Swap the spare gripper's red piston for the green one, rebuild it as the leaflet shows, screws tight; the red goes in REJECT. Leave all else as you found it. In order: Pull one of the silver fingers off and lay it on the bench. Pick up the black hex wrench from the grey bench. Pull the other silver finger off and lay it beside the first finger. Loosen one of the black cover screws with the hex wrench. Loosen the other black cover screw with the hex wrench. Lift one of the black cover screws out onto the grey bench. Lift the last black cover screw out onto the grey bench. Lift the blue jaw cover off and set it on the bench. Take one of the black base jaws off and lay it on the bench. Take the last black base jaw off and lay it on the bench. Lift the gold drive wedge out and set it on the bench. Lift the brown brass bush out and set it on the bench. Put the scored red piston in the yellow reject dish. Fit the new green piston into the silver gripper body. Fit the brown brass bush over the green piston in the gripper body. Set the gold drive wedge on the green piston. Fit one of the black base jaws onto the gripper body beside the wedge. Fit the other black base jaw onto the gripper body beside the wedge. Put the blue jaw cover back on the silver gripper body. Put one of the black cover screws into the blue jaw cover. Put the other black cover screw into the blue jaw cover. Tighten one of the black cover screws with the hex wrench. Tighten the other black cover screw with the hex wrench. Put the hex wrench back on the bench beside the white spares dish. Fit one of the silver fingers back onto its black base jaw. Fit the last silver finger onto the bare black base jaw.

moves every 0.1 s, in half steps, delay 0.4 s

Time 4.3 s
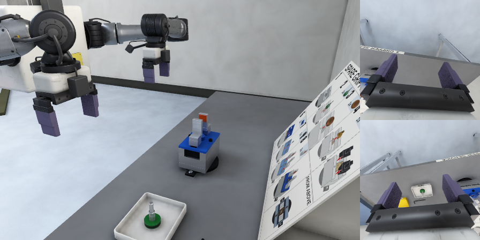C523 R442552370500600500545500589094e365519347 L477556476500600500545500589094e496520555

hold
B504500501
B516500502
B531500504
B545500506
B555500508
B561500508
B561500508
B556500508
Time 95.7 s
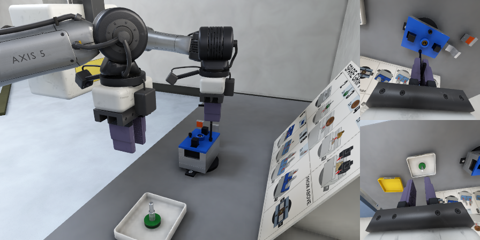C523 R477552346500600500540500592022e399520325 L518562396500600500512500599005e520529476

L499494502498436499500
L499488502500490500500
L500488500500550500500e503480499
L501494498500594500500
L502498497500614500500
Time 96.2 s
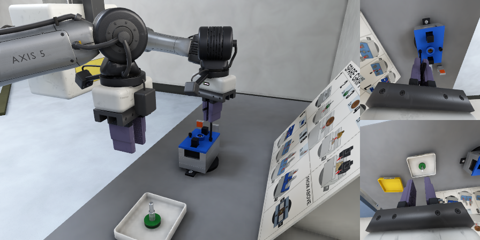C523 R477552346500600500540500592022e399520325 L518562396500600500423500564005e520532476

L501500498500616500500
L499500497500616500500
L499500497500618500500e501490503
L499500497500616500500
L499500497500618500500
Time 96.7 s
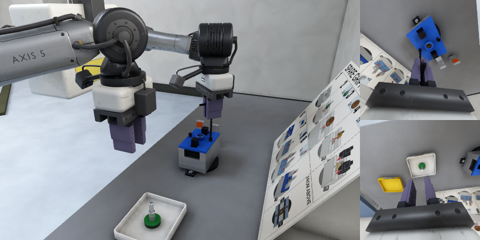C523 R477552346500600500540500592022e399519325 L518560396500600500477500597005e520529476

L498500499502618501500
L498500499500618500500e501488498
L498500499500616500500
L497500501500616500500
L497500501500618500500
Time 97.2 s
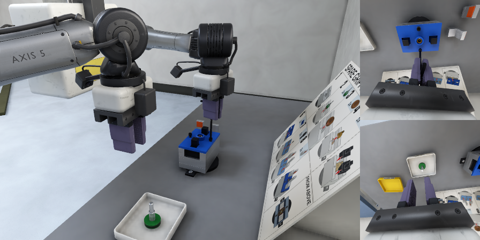C523 R477552346500600500540500592022e399519325 L518560395500600500573500569005e520527476

L497500501500618500500
L497500501500616500500e502488501
L497500501500616500500
L499500502500616500500
L501500503500618500500
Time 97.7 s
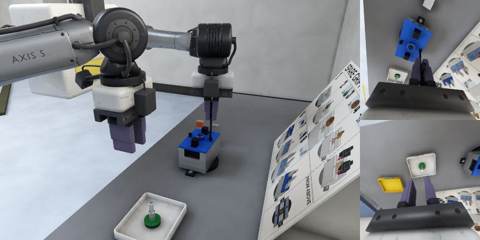C523 R476552346500600500540500592022e399519325 L517560395500600500592500462005e520526476

L501500503500618500500
L501500503500610500500
L499506502500574500500e502494501
L500514500
L501510498500494500500
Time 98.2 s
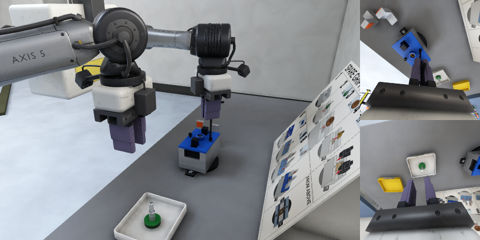C523 R477552346500600500540500592022e399520325 L517560396500600500513500401005e521524477

L500506500500478500500
L500502500500480500500
hold
hold
L500502500500454500500
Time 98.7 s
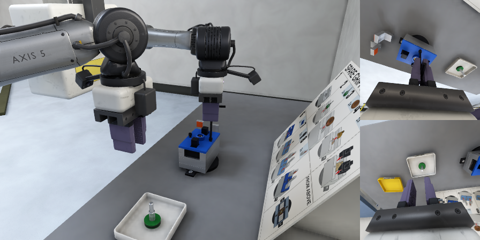C523 R477552346500600500540500592022e399519325 L517562396500600500488500401005e521524477

L499502497500408500500
L499502497500386500500
L501502498500384500500e498506499
L501502498500382500500
L501502498500384500500
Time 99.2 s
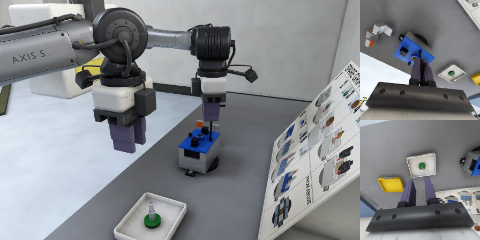C523 R477552346500600500540500592022e399519325 L517562396500600500522500403005e521525477

L501502498500384500500e499500497
L503502499500384500500
L502502501500386500500
L502502501498384499500
L502502501500384500500
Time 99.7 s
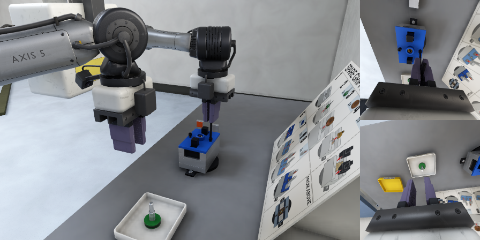C523 R477552346500600500540500592022e399520325 L517562395500600500595500470005e520526476

L502502501500384500500
L502502501500386500500e499508502
L501502503500386500500
L501502503500384500500
L501502503500384500500e501508503
